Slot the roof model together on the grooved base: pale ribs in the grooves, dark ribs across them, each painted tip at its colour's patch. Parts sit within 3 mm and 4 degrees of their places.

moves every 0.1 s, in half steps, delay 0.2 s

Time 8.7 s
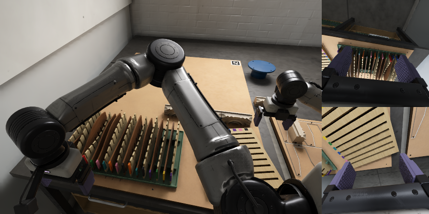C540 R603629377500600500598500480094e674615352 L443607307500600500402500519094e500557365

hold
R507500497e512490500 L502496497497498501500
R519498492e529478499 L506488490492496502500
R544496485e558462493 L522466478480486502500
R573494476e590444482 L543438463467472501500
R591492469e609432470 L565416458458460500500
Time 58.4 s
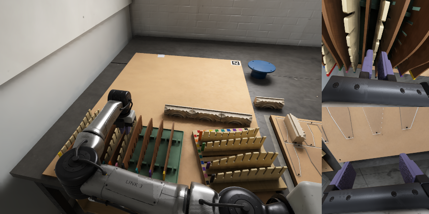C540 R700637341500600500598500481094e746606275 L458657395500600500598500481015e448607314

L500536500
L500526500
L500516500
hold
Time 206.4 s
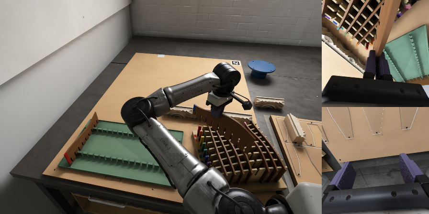C540 R700637341500600500598500481094e746608276 L558628390500600500417500444006e484602363

L613500495499552497500e601494542
L579500496500536500500
L540500499500520500500
L513498501
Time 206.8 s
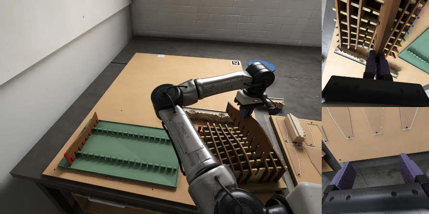C540 R700637341500600500598500481094e746608276 L585627389500600500401500485006e506598374

L502500501
L500500500500500500500
hold
L500504500
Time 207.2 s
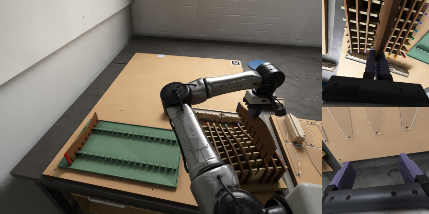C540 R700637341500600500598500481094e746609276 L591627389500600500400500494006e512598376

L499526502
L499552502
L500572500
L501578498
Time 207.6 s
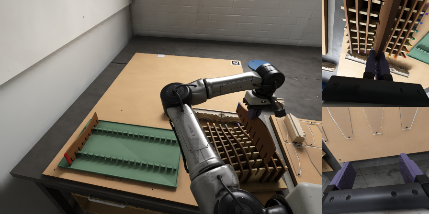C540 R700637341500600500598500481094e746609276 L591630389500600500400500494006e512599376

L501570498
L498556499
L500542500
L500534500
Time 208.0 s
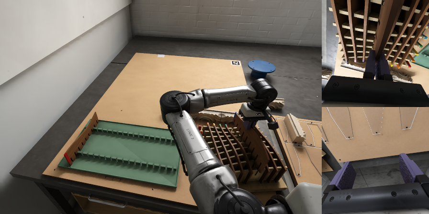C540 R700637341500600500598500481094e746609276 L591645389500600500400500494006e511607376

L500536500
L500542500
L500548500
L500544500
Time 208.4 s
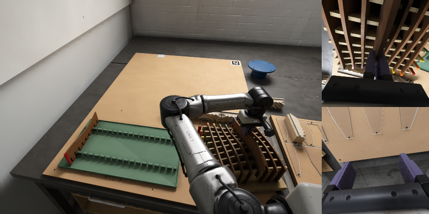C540 R700637341500600500598500481094e746609276 L591654389500600500400500494006e510612376

L500534500
L499520502
hold
L500502500
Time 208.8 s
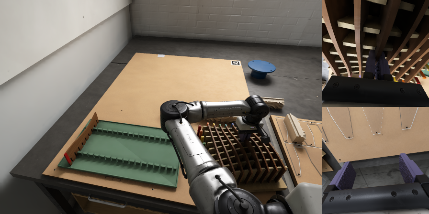C540 R700637341500600500598500481094e746609276 L591663389500600500400500494006e510617375

hold
hold
L500500500500500500515
L500500500500500500506
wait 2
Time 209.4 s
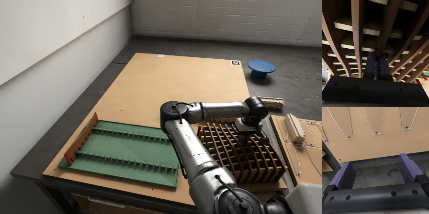C540 R700637341500600500598500481094e746609276 L591664389500600500400500494006e510617375

hold
hold
hold
hold
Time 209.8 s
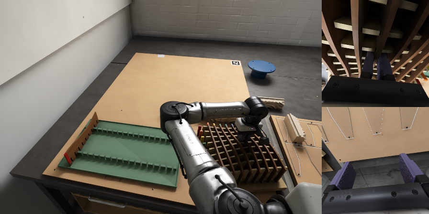C540 R700637341500600500598500481094e746609276 L591664389500600500400500494011e510617375

hold
L500486500
L500470500
L500456500
L497456501e499468502
L490470501500496500500e489476498
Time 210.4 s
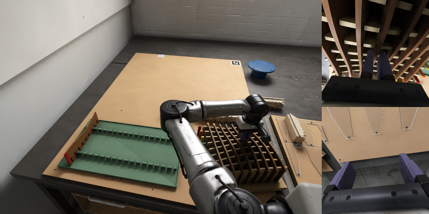C540 R700637341500600500598500481094e746609276 L591660389500600500400500494012e510616375

L474490501498488499503
L437500500496474500500
L404500501496458500500
L378500501494448499500
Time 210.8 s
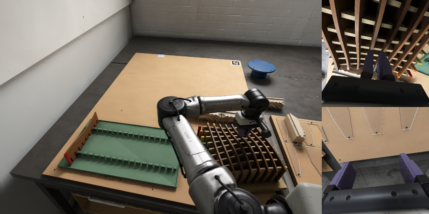C540 R700637341500600500598500481094e746609276 L587655389500600499401500488012e507612375

L365500503494442499500
L361500503495440497500
L362502501495440497500
L363502502495440497500e405488410
